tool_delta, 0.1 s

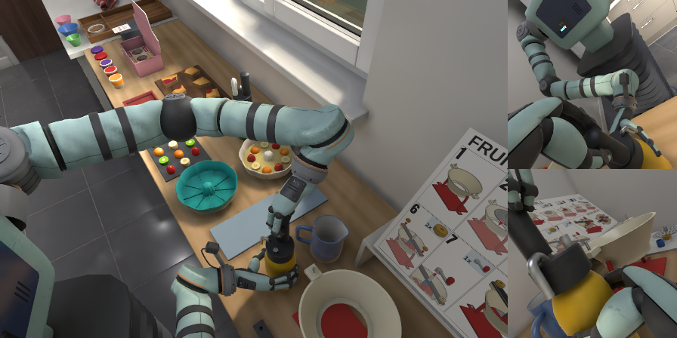R 11 698 325, 65 24 72, 74 0 -67, 60, tips 12 4 104, 17 76 105, 3 78 105. L 16 557 335, -5 100 -3, 63 5 78, 20, tips 13 -22 105, 18 -56 105, 3 -55 105. Base. Camera 1594, -6 76 65, 100 7 0

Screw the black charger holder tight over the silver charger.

R500500500500500500485t503542490i500472497m500485498 L501501502499500503485t500487497i500510497m500504499 B500500500
